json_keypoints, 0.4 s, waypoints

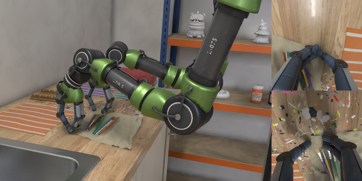R 560 -128 927, -1 1 -100, -100 3 1, 25, tips 0 -22 145, 12 21 147, -12 21 146. L 562 95 932, -2 0 -100, 100 -2 -2, 0, tips 0 6 146, 12 -2 148, -12 -4 148. Base. Camera 86 950 1330, 28 -92 -27, -95 -30 5
{"right": {"points": [561.1, -128.6, 1047.1, 582.5, -128.3, 926.9, 537.0, -126.9, 927.4], "thumb": [0.0, -21.8, 145.1], "index": [11.5, 20.7, 146.6], "middle": [-11.5, 20.8, 146.5]}, "left": {"points": [564.5, 94.6, 1051.6, 571.9, 94.7, 931.4, 551.9, 95.1, 931.8], "thumb": [0.0, 6.0, 146.0], "index": [11.5, -2.0, 147.6], "middle": [-11.5, -4.4, 147.6]}, "base": [0.0, 0.0, 0.000]}

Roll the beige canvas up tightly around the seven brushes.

{"right": {"points": [561.2, -128.9, 1045.4, 576.7, -128.8, 925.1, 540.7, -127.6, 925.8], "thumb": [0.0, -17.8, 145.1], "index": [11.5, 14.8, 146.6], "middle": [-11.5, 15.8, 146.5]}, "left": {"points": [564.9, 94.6, 1051.5, 572.3, 94.8, 931.3, 552.3, 95.1, 931.7], "thumb": [0.0, -11.7, 136.9], "index": [11.5, 13.0, 139.6], "middle": [-11.5, 11.3, 140.4]}}
